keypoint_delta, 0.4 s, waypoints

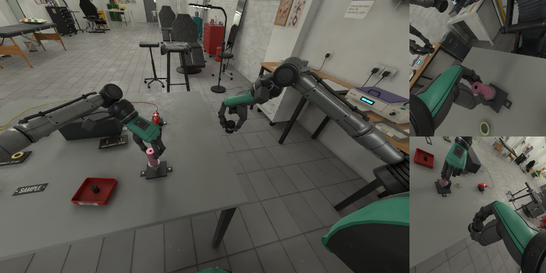R 100 297 392, 0 100 1, -81 0 58, 23, tips 15 27 124, 24 65 125, 6 66 125, -10 43 56, -22 42 51. L -173 403 350, 0 100 0, -96 0 30, 21, tips 14 -29 124, 24 -67 126, 5 -63 125, -10 -42 56, -22 -42 51. Base. Head -20 34. Camera 1292, 3 67 74, 100 -4 0

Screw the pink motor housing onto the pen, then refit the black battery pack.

R499499499488501509513501491t501513497i499494498m500492497r500500500l500500500 L500499498517501500483501495t502491497i499510497m501507497r500499500l500500500 B500500500
